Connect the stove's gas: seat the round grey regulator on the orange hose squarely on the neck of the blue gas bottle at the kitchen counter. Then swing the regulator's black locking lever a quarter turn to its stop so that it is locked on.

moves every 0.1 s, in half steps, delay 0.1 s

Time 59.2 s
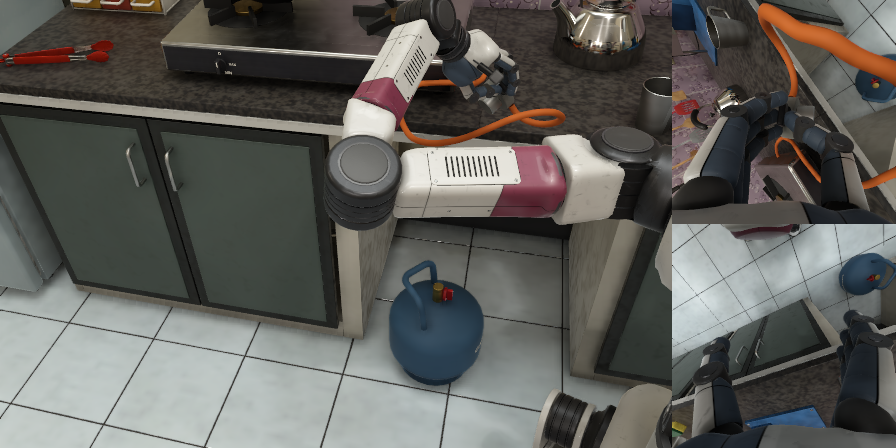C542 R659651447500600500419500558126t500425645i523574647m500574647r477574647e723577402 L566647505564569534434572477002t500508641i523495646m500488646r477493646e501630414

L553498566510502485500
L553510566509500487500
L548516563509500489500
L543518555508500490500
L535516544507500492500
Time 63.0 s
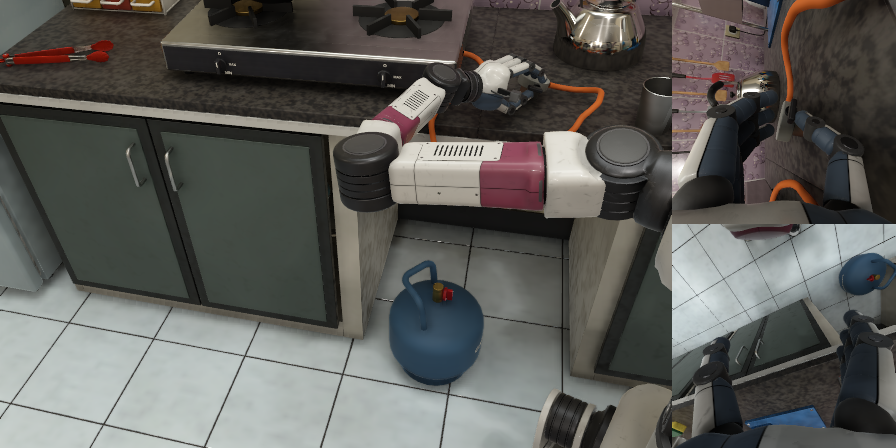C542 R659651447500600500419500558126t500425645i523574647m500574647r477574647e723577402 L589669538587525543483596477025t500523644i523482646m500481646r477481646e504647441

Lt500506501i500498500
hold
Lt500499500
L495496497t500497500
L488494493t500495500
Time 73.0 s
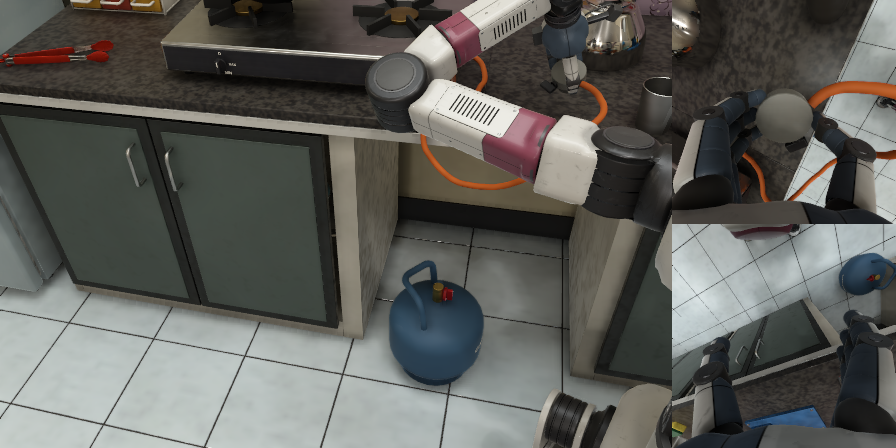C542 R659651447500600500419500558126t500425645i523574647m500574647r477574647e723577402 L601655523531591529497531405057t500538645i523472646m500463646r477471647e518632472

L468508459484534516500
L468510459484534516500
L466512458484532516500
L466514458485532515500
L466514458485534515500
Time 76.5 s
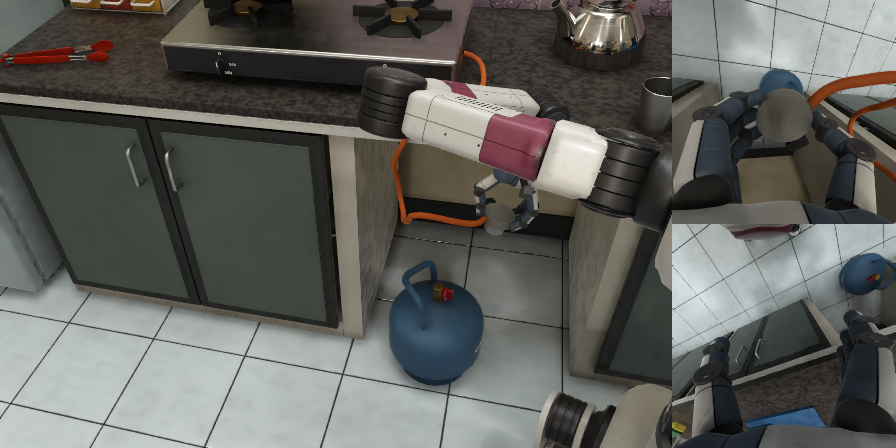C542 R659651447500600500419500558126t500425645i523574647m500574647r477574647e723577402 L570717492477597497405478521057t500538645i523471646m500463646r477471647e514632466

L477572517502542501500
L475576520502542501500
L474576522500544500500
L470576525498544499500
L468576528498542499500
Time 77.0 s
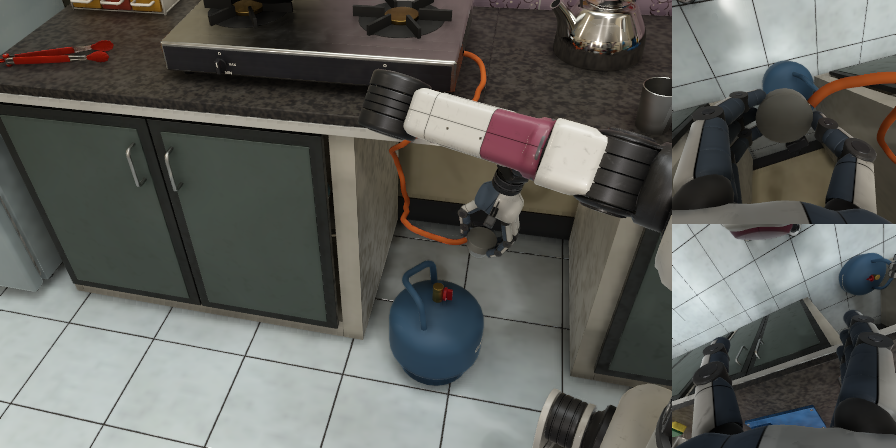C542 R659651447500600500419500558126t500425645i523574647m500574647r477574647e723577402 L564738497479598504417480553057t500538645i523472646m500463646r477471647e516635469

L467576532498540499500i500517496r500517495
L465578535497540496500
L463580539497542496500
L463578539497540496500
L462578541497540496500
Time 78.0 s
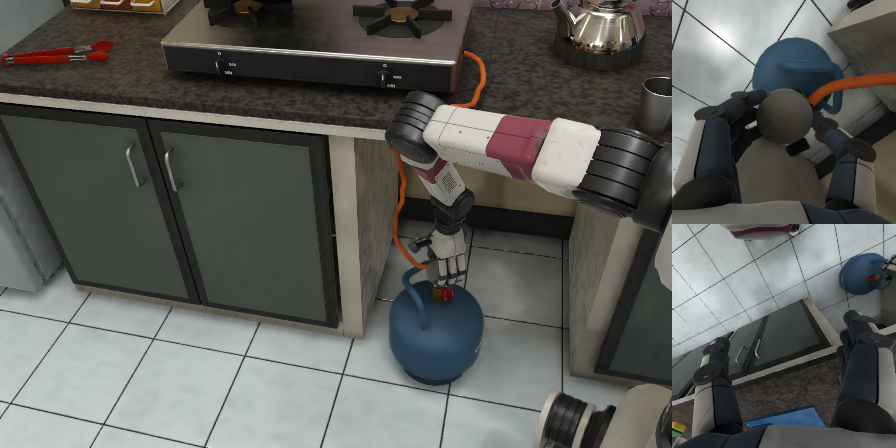C542 R659651447500600500419500558126t500425645i523574647m500574647r477574647e723577402 L547782518494600503469495595057t500538645i523472647m500464646r477472645e528654480

L513546560497528510500
L513536543497520510500
L506532526498512508500
L503526515
L500518509500504504500
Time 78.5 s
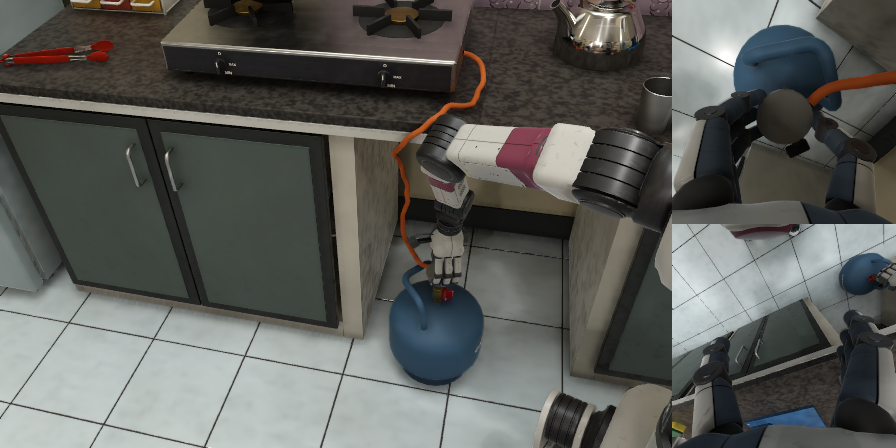C542 R659651447500600500419500558126t500425645i523574647m500574647r477574647e723577402 L549794529491600501485498599057t500538645i523472647m500464646r477472645e542669485

L500508504
hold
L499498502
L499498502
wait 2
Lr500516498
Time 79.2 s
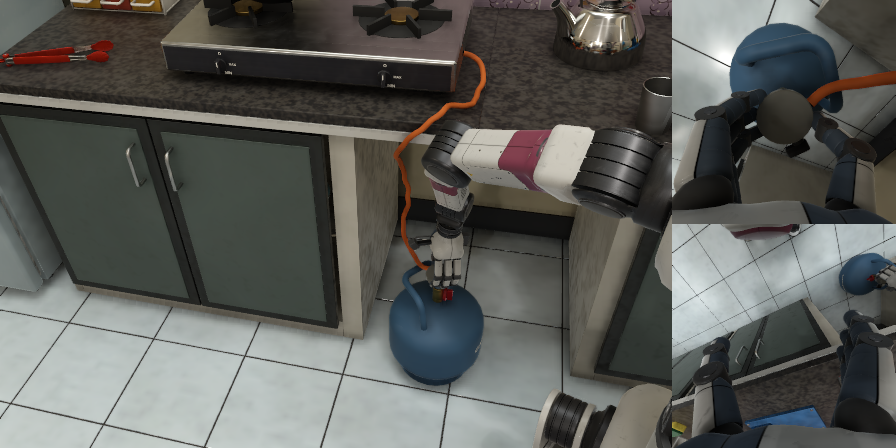C542 R659651447500600500419500558126t500425645i523574647m500574647r477574647e723577402 L549796530490600501486498599057t500538645i523472647m500464647r477472645e545672485

hold
L499498502
L498498504
hold
hold
hold
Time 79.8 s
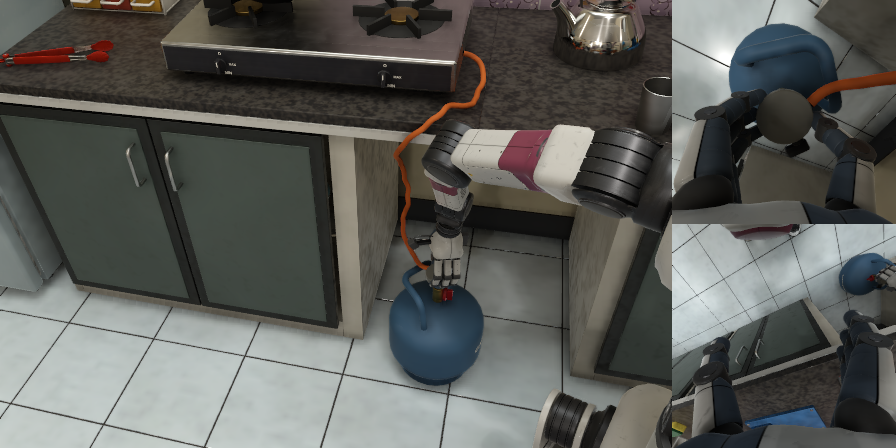C542 R659651447500600500419500558126t500425645i523574647m500574647r477574647e723577402 L549796530490600501486498599057t500538645i523472647m500464647r477471646e545672485

L503500499497504519500
L505502498496504532500
L509502500496504537500
L506504501496504532500
L505506503497502521500
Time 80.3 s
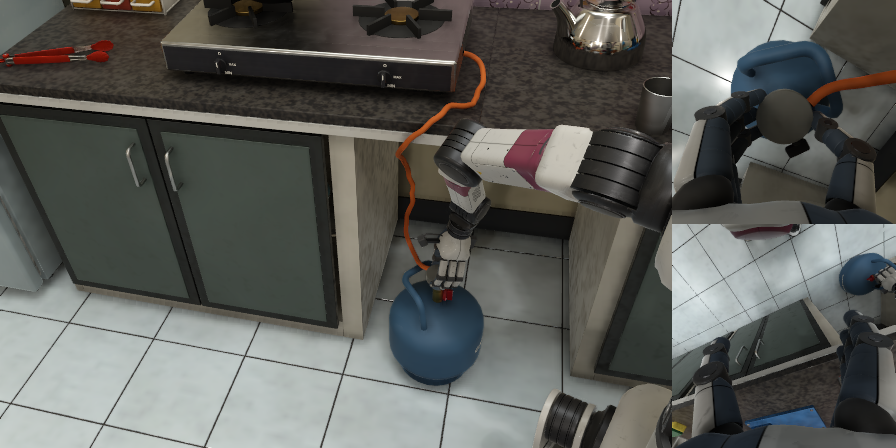C542 R659651447500600500419500558126t500425645i523574647m500574647r477574647e723577402 L549797530470595499488498599057t500538645i523472647m500464647r477471646e553675489

L502508501
L501508498
L504510497
L505516498
L508520498i500518494r500515498
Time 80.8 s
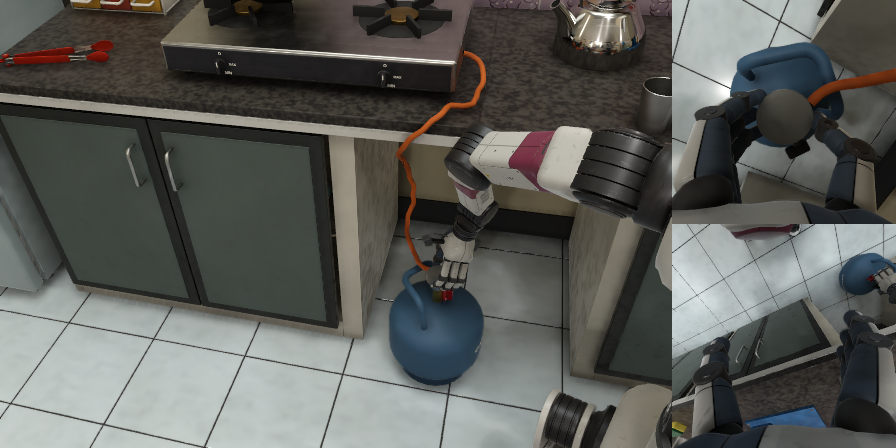C542 R659650447500600500419500558126t500425645i523574647m500574647r477574647e723577402 L550798530467594498488498599057t500538645i523472647m500464647r477471645e556677489

Lt500470491i500517495m500516497r500516497
hold
hold
L506518497499504502500
hold
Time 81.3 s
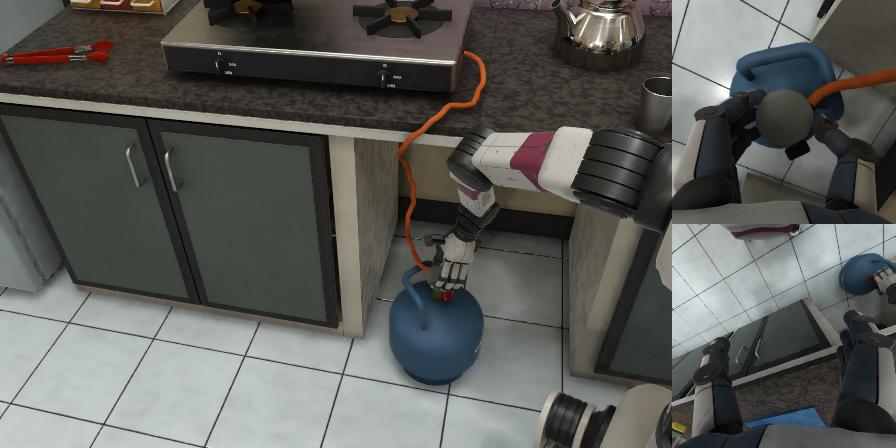C542 R659651447500600500419500558126t500425645i523574647m500574647r477574647e723577402 L550798530466594499488497599057t500538644i523472647m500464646r477471646e557678489

hold
L505510498498502499500e501512494
L503504499497502496500e492504493
L500500500498502495500e490498497
L500496500500504496500e490492501
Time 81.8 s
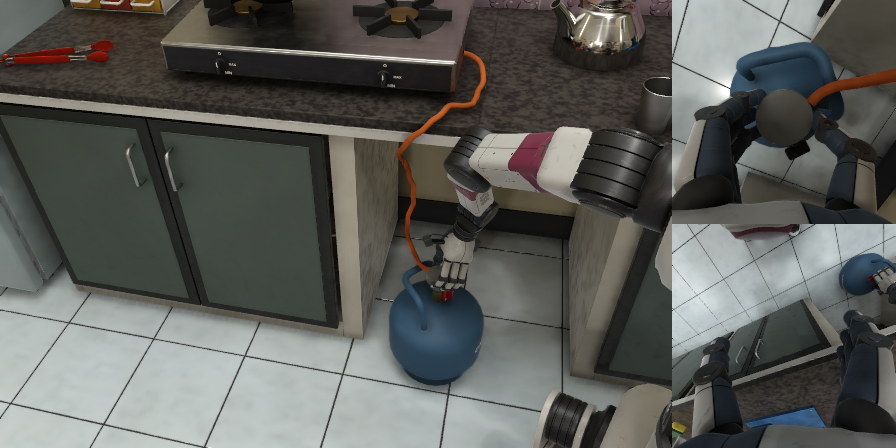C542 R659651447500600500419500558126t500425645i523574647m500574647r477574647e723577402 L550798530468595498488498599057t500538644i523472647m500463646r477471646e555677488

L500496500e495494502
Le499498502
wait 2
L500498500
L500504500501502503500t500477495i500513496m500512498r500513497
Lt500492499i500504499m500504500r500505499
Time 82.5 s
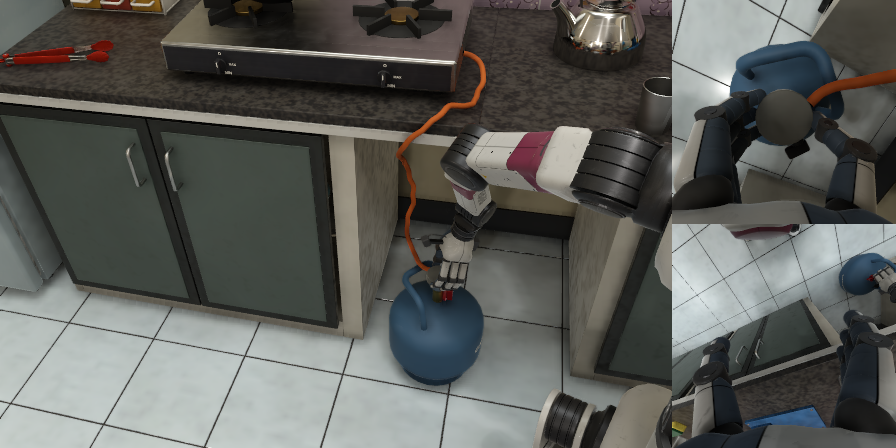C542 R659650447500600500419500558126t500425645i523574647m500574647r477574647e723577402 L549798530469595499488498599057t500538644i523472647m500463646r477471646e554677488

Lt500501500i500499500m500499500r500499500
Lt500502500i500498500m500498500r500498500
Lt500503500i500497500m500497500r500497500
L498502499499502502500t500504500i500496500m500496500r500496500
Lt500512500i500481499m500489500r500483500
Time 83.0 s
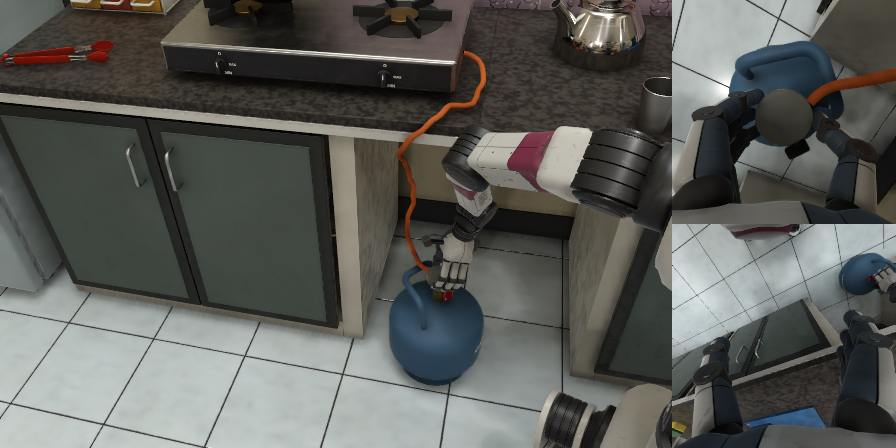C542 R659651447500600500419500558126t500425645i523574647m500574647r477574647e723577402 L550798530468595499488497599062t500540644i523469647m500461646r477468646e555677488

Lt500510500i500483499m500491500r500481500
Lt500506500i500488499m500496500r500488500
Lr500497500
Li500499500
L500502500i500501500
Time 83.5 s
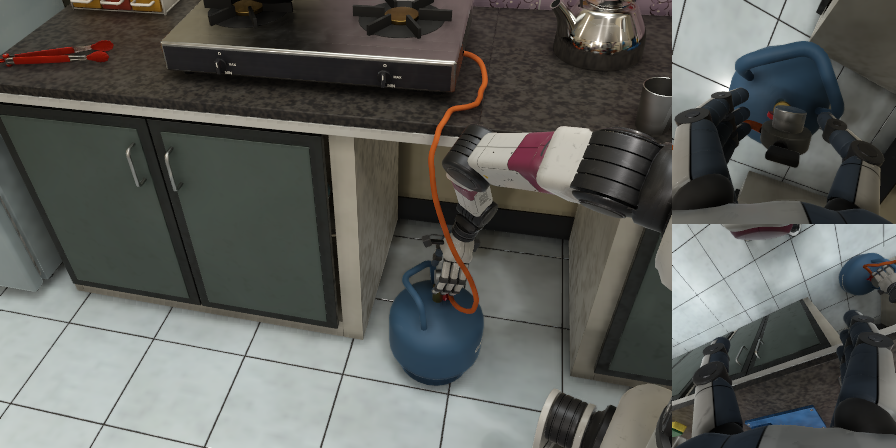C542 R659651447500600500419500558126t500425645i523574647m500574647r477574647e723577402 L549798530468595499489497599079t500549644i523452647m500452646r477452646e555677488

hold
Lt500500501
hold
hold
hold
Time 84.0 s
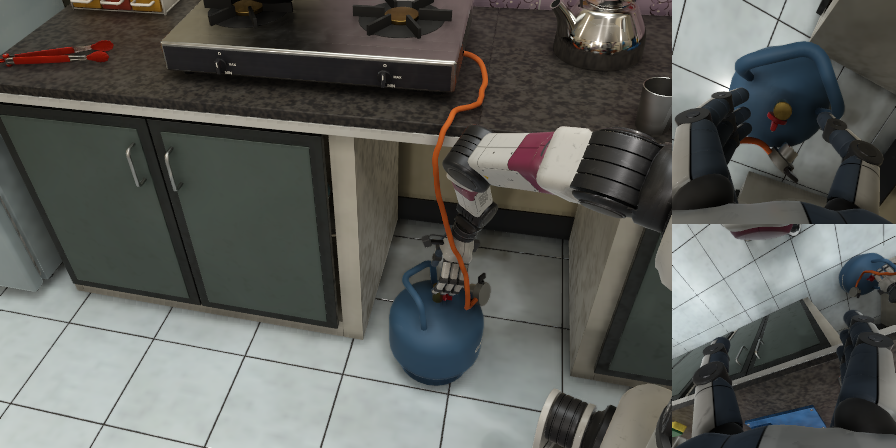C542 R659651447500600500419500558126t500425645i523574647m500574647r477574647e723577402 L549799530468595499489497599079t500549645i523453647m500453646r477453647e555677488

hold
L501500498
hold
hold
hold
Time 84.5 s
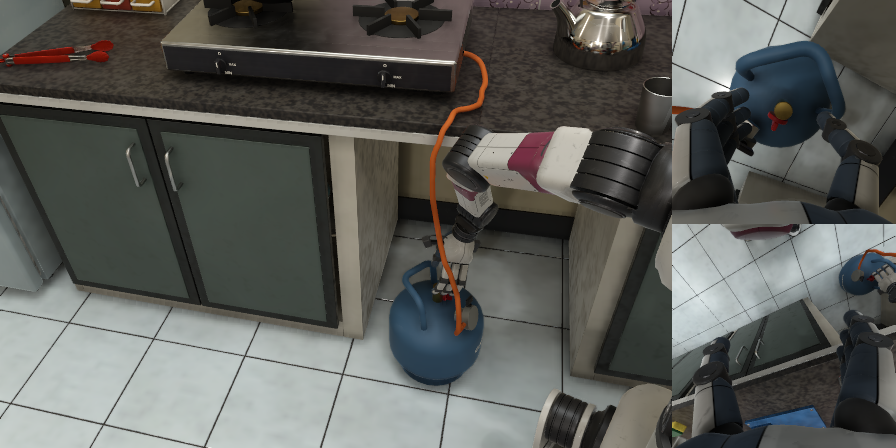C542 R659651447500600500419500558126t500425645i523574647m500574647r477574647e723577402 L550799530468595499489497599079t500549645i523453647m500453646r477453647e555677488

hold
hold
hold
hold
hold
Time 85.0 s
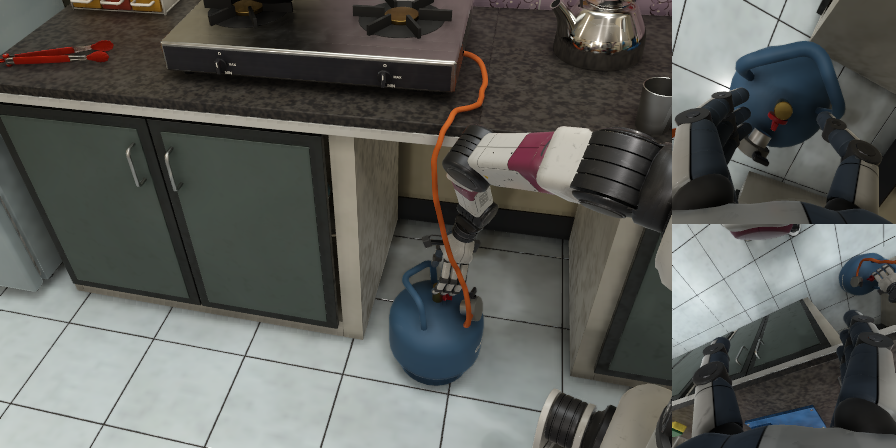C542 R659651447500600500419500558126t500425645i523574647m500574647r477574647e723577402 L549799530468595499489497599079t500549645i523453647m500453646r477453647e555677488

hold
hold
hold
hold
hold
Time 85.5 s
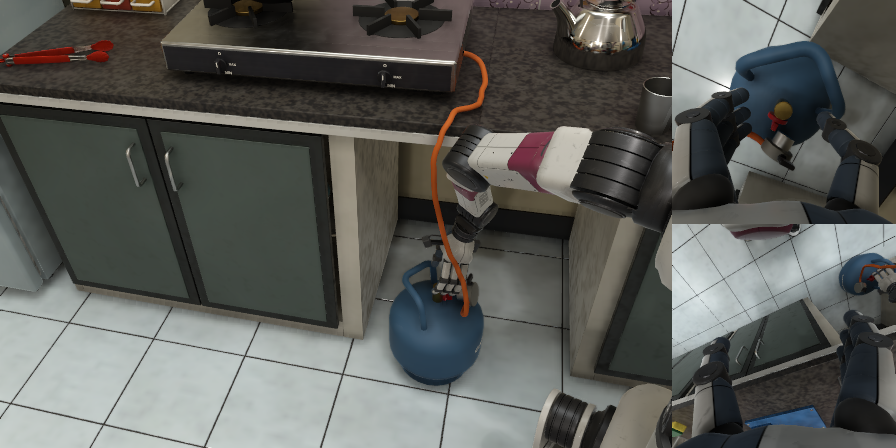C542 R659651447500600500419500558126t500425645i523574647m500574647r477574647e723577402 L549799530468595499489497599079t500549645i523453647m500453646r477453647e555677488

hold
hold
hold
hold
L508502502503496499500t500496500i500504500m500505500r500504500
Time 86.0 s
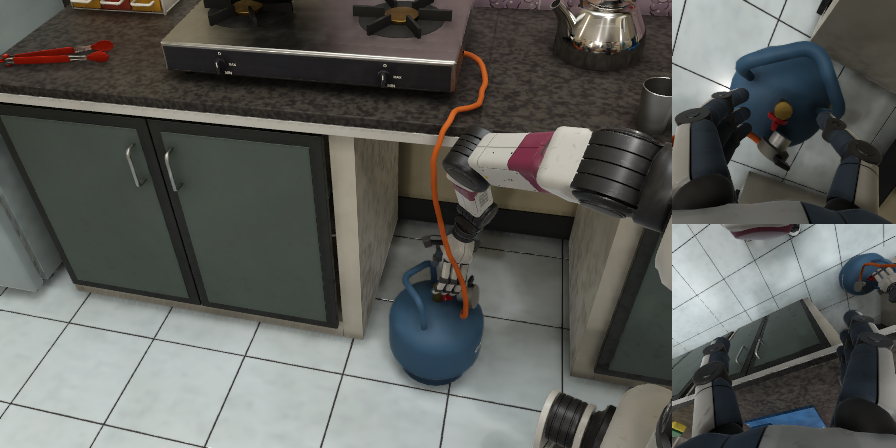C542 R659651447500600500419500558126t500425645i523574647m500574647r477574647e723577402 L549799530468595499489497599079t500549645i523453647m500453646r477453647e555677488

L517502502506492497500i500505500r500505500
L528504504510484494500t500496500i500505500m500505500r500505500
L536506506513476493500t500497500r500504500
L542506507516472493500i500502500
L539506508516470493500t500498500
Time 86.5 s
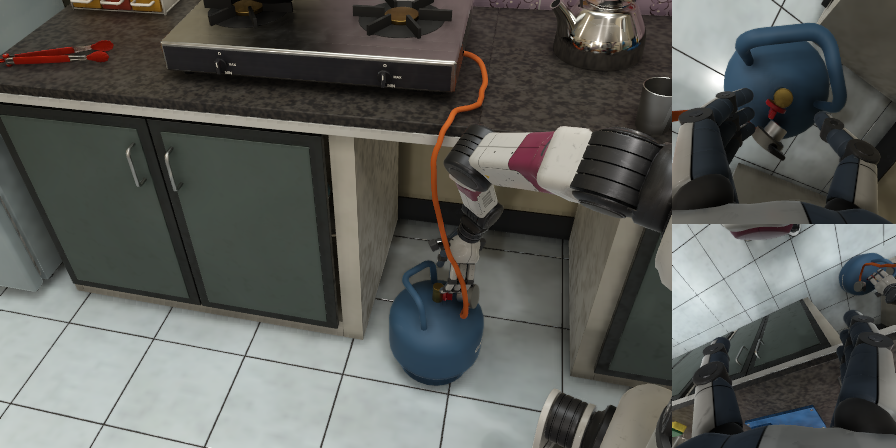C542 R659651447500600500419500558126t500425645i523574647m500574647r477574647e723577402 L555800531471596502478491597070t500545645i523458647m500458646r477458647e556677489

L536504506515470490500i500502500m500502500
L532504504513470489500t500494499i500504500m500504500r500504500
L530502503511470488500t500498500i500501500m500501500r500501500
L529500502512470486500i500499500r500499500e489502496
L521500503512470486500t500501500r500498500
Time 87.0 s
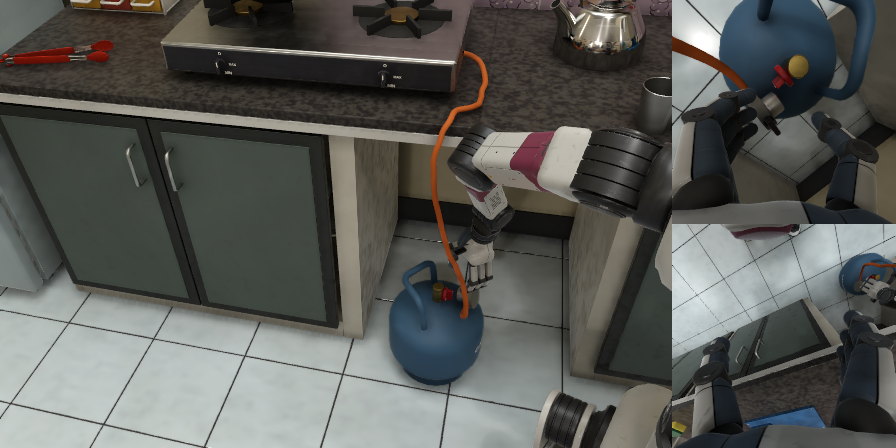C542 R659651447500600500419500558126t500425645i523574647m500574647r477574647e723577402 L566801532479598508448482584064t500542645i523461647m500460646r477461647e557678489

L518500501509470487500m500499500
L518498501508470486500
L516496500509470484500
L513496498509470484500
L513496498509470484500
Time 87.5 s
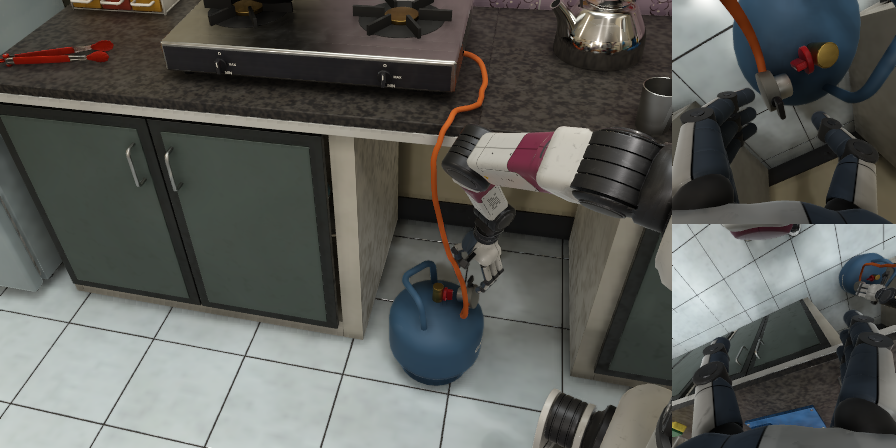C542 R659651447500600500419500558126t500425645i523574647m500574647r477574647e723577402 L570800533488599512427484566065t500542645i523459647m500460646r477459647e554677488

L514496496507472483500
L511496497506474485500
L507498499506480489500
L507498499504486493500
hold
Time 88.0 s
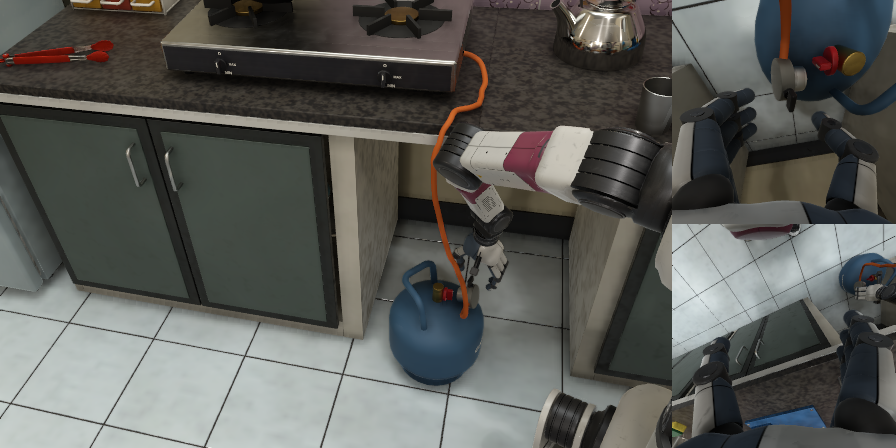C542 R659651447500600500419500558126t500425645i523574647m500574647r477574647e723577402 L573799532498599517411490545065t500542645i523459647m500460646r477459647e550675487

L500500500
hold
hold
L498506499
L496514500
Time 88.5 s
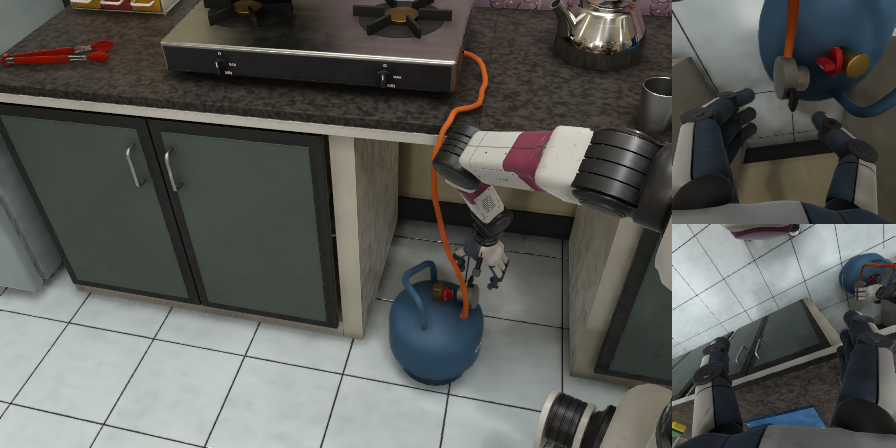C542 R659651447500600500419500558126t500425645i523574647m500574647r477574647e723577402 L574799532499599517410491542065t500542645i523459647m500460646r477459647e550675487

L490528501499500497500e510526490
L486538501
L484540500
L487538502498500499500
L490534501
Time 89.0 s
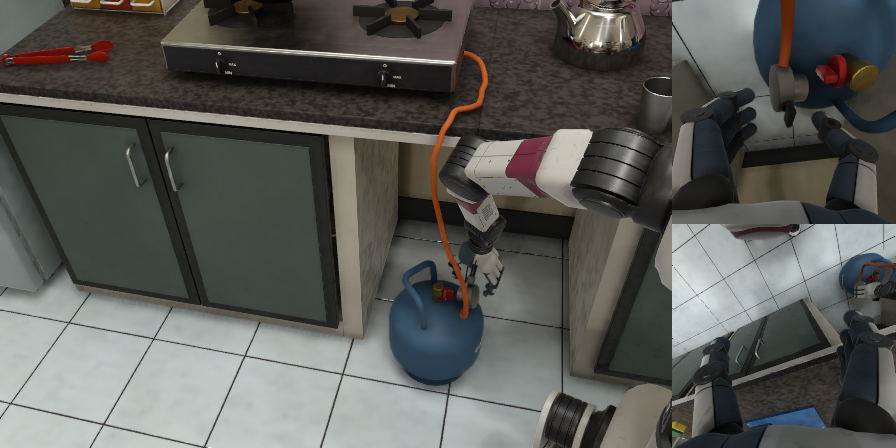C542 R659651447500600500419500558126t500425645i523574647m500574647r477574647e723577402 L571807532500599517410493542065t500542645i523459647m500460646r477459647e554682485

L494530499
L496528500
L495528497
L496524498
L496518498
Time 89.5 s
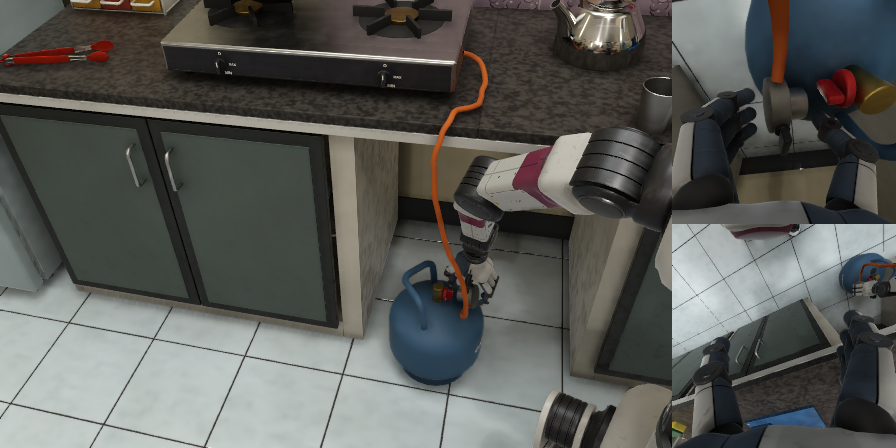C542 R659651447500600500419500558126t500425645i523574647m500574647r477574647e723577402 L569815532500599516410494542065t500543645i523459647m500460646r477459647e560691481

hold
hold
hold
Lt500496500i500504500m500504500r500504500
Lt500495500i500505500m500505500r500505500
Lt500495500i500505500m500505500r500505500
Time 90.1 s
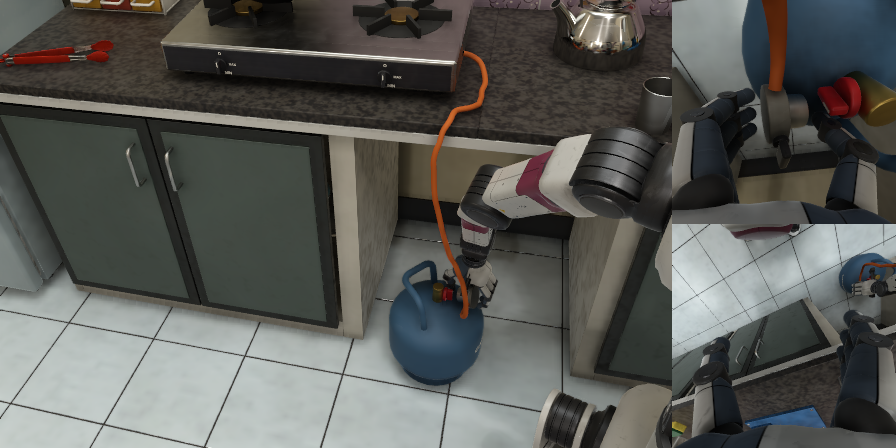C542 R659651447500600500419500558126t500425645i523574647m500574647r477574647e723577402 L569817532500599516410493543065t500542645i523459647m500460646r477459647e563693479

Lt500495500i500505500m500505500r500505500
Lt500495500i500505500m500505500r500505500
Lt500495500i500505500m500505500r500505500
Lt500495500i500505500m500505500r500505500
Lt500495500i500505500m500505500r500505500
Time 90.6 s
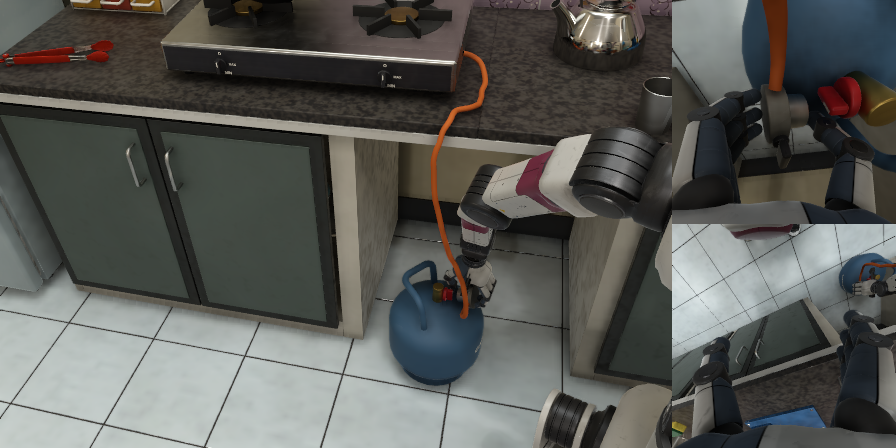C542 R659651447500600500419500558126t500425645i523574647m500574647r477574647e723577402 L569817532500599516410493542050t500535645i523467647m500467646r477467647e563693479

Lt500495500i500505500m500505500r500505500
Lt500500499i500501500m500499500r500505500
Lt500494498i500503499m500502499r500503499
Lt500483495i500508498m500508498r500508498
Lt500472491i500514496m500514496r500513496
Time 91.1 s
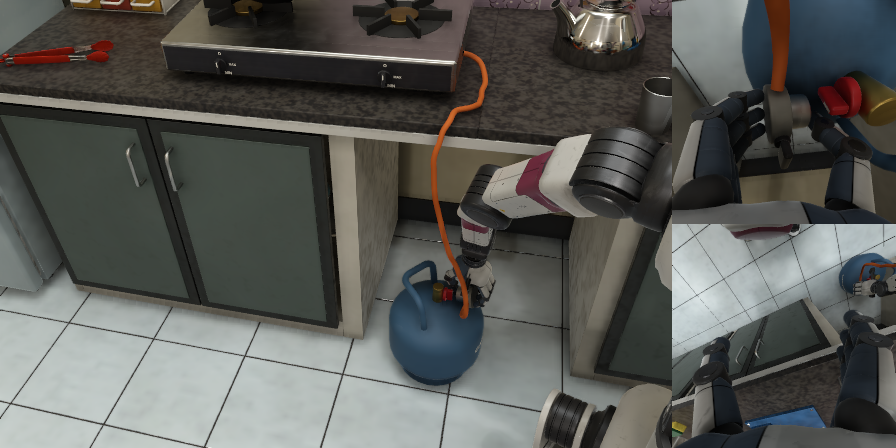C542 R659651447500600500419500558126t500425645i523574647m500574647r477574647e723577402 L569817532500599516410493542046t500533645i523470647m500470647r477471647e563693479

Lt500471490i500515496m500515497r500515496
Li500516496m500516497r500516496
Li500517496
Lm500516496
hold
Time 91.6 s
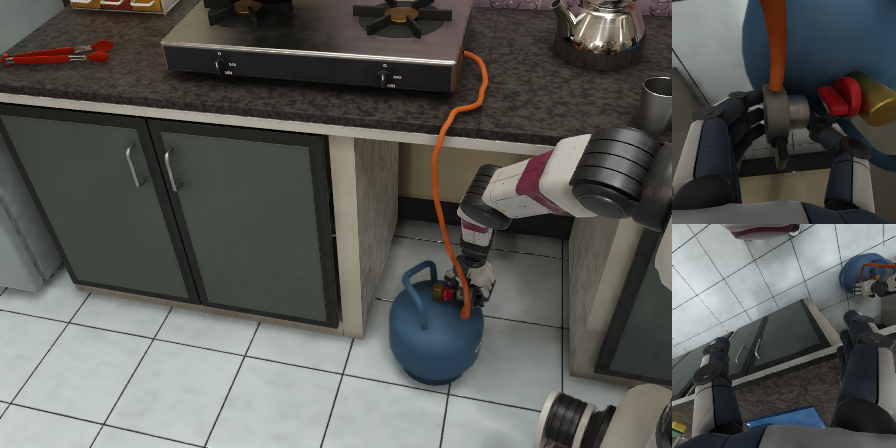C542 R659651447500600500419500558126t500425645i523574647m500574647r477574647e723577402 L569817532500599516410493542041t500530644i523471647m500471647r477471647e563693479

hold
L503492499501498498500
L506480494
L507464488500498500500
L510450482500496500500e449438527
L509442480501496498500
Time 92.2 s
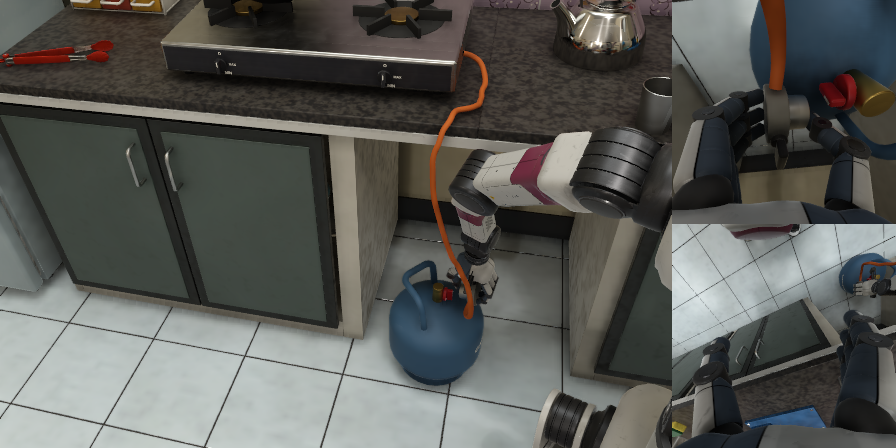C542 R659651447500600500419500558126t500425645i523574647m500574647r477574647e723577402 L570812530501599516409494541041t500530644i523471647m500471646r477471646e558687483

L509436475501494498500
L507428470499490497500
L505420466499488497500
L502412460499486497500
L500406454500482496500
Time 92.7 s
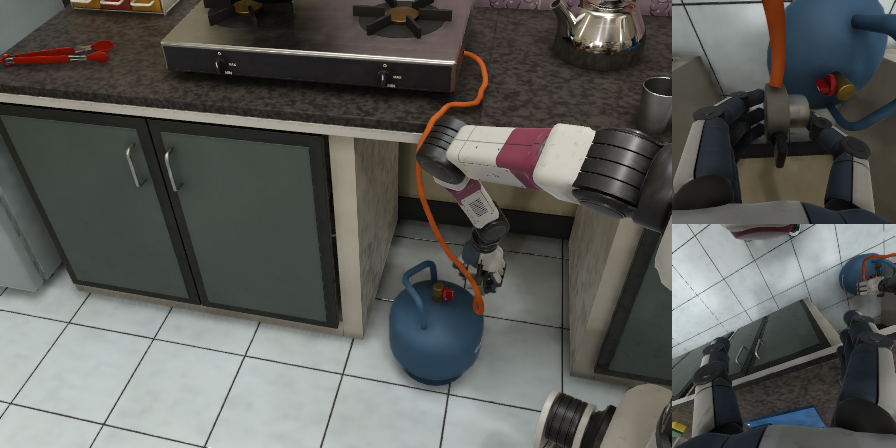C542 R659651447500600500419500558126t500425645i523574647m500574647r477574647e723577402 L572793523501598518406495533041t500530644i523471647m500471647r477471646e542670485

L499404452498482495500
L499404452497482496500
L501402453497482496500
L500402454497480496500
L501402457497480496500
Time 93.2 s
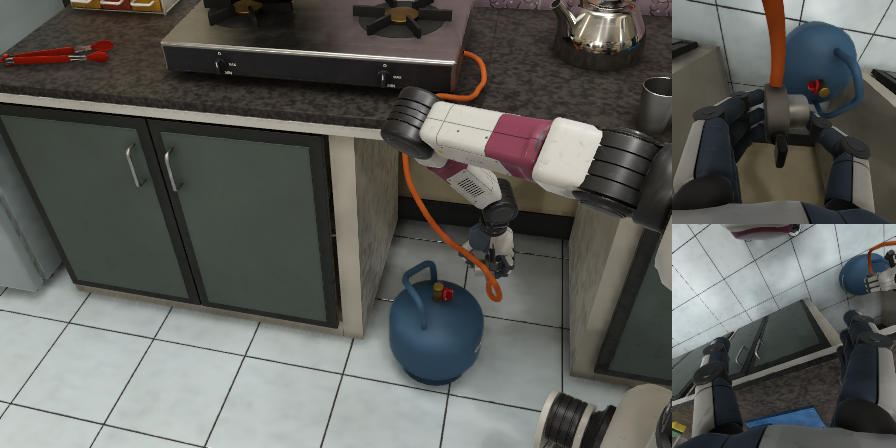C542 R659651447500600500419500558126t500425645i523574647m500574647r477574647e723577402 L572765509503598520401500515041t500530644i523471647m500471647r477471646e523647477

L502402460495480497500
L503400465493478496500
Re500500500 L505398471491478495500e471442461
L506396473489478496500
L506396476487476495500
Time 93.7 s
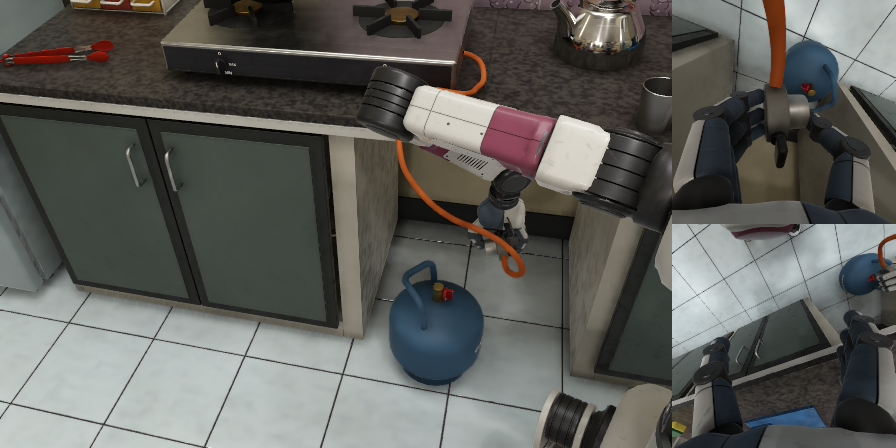C542 R659651447500600500419500558126t500425645i523574647m500574647r477574647e723577402 L573741500503598517400504497041t500530644i523471647m500471647r477471646e516634468

L510394482487476495500
L509394487484476496500
L510394490482474495500
L511394492481474494500
L514392496481474494500
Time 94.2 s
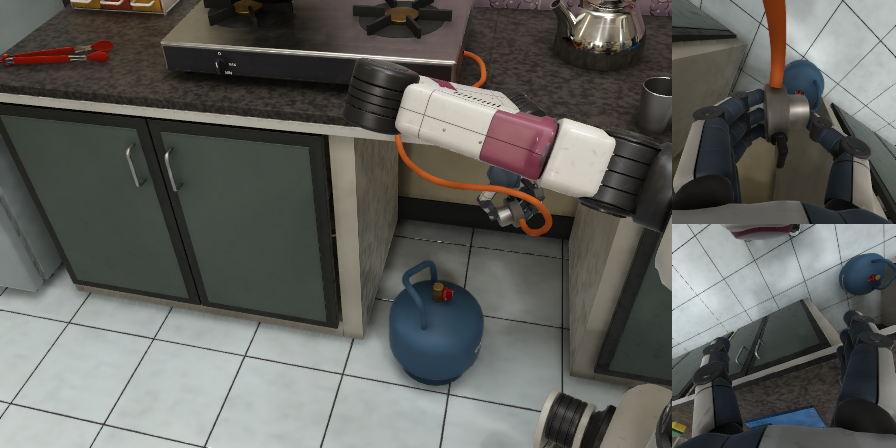C542 R659651447500600500419500558126t500425645i523574647m500574647r477574647e723577402 L576713496505600506404507473041t500530644i523471647m500471647r477471646e510623456

L514392499482474492500e497488485
L514392503482472490500
L515392506485472490500
L519394515492470489500
L521396523497468489500
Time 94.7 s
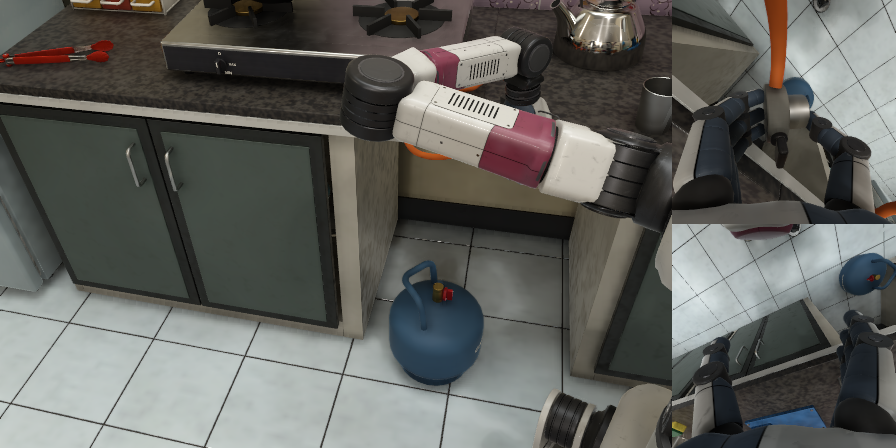C542 R659651447500600500419500558126t500425645i523574647m500574647r477574647e723578402 L579685496513599496415509448041t500530644i523471647m500471647r477471646e508621451

L522402530504468489500
L524412536509470487500
L523422540514470487500e507526524
L523432545516470491500e513536539
L528446549520472493500e518534546
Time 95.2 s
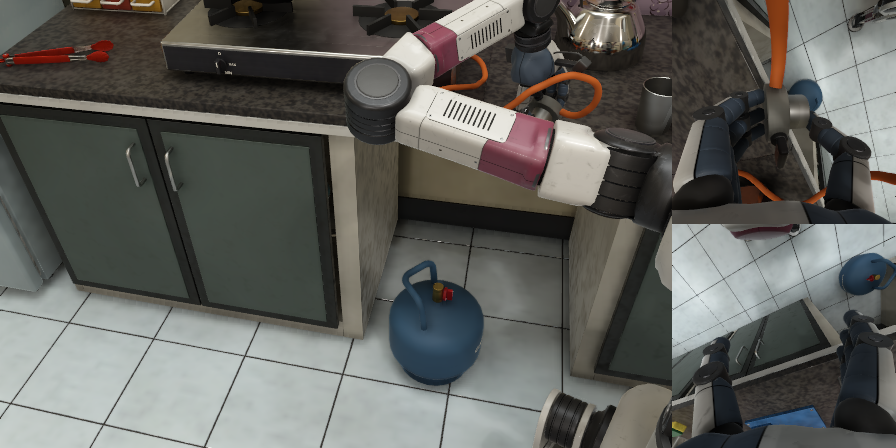C542 R659651447500600500419500558126t500425645i523574647m500574647r477574647e723578402 L586662505524597510435523427041t500530644i523471647m500471647r477471646e509624454

L529460555523472496500e521524548
L529476559523472499500e527520551
L531492565525472505500e532514554
L532506570526474507500e535510553
L533520573526476510500
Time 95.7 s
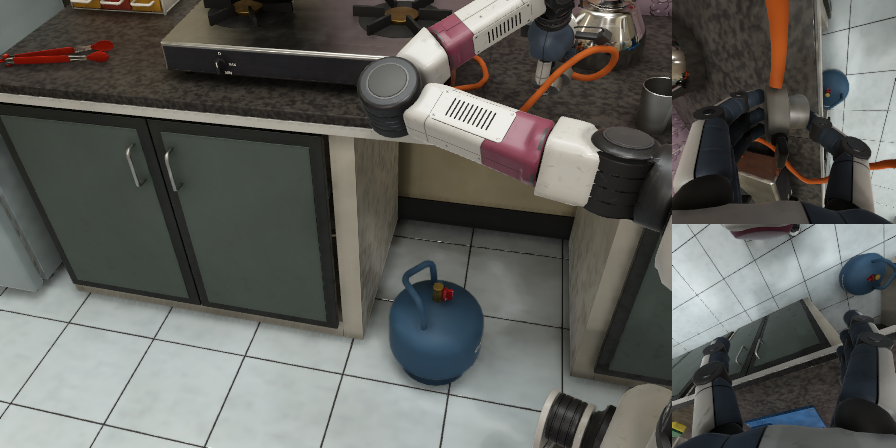C542 R659651447500600500419500558126t500425645i523574647m500574647r477574647e723577402 L593655522519591536456540420041t500530644i523471647m500471647r477471646e515631467

L534532576528478511500
L535536574527478513500
L530532567524480511500
L525528557519484511500
L517520539514488508500
